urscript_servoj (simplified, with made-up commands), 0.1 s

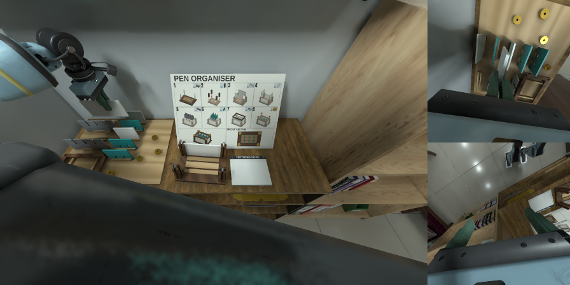R joints 17 120 29 130 -50 90 -132, 290 -320 359, 0 0 -100, 0 100 0, 110. L joints 99 75 -77 91 -94 93 -61, 465 519 178, 4 2 -100, -97 -25 -5, 4. Torso joints 472. Base. Head 15 53. Camera 141 19 543, 58 15 -80, 26 -97 0
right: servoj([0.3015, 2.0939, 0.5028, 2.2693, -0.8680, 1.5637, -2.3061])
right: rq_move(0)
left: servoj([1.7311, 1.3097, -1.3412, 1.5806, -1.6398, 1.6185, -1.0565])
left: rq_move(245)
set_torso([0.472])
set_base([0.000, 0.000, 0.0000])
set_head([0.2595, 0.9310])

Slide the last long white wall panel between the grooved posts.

left: servoj([1.7151, 1.3023, -1.3302, 1.7441, -1.6257, 1.6395, -0.8949])
left: rq_move(255)
set_base([0.000, 0.000, 0.0001])
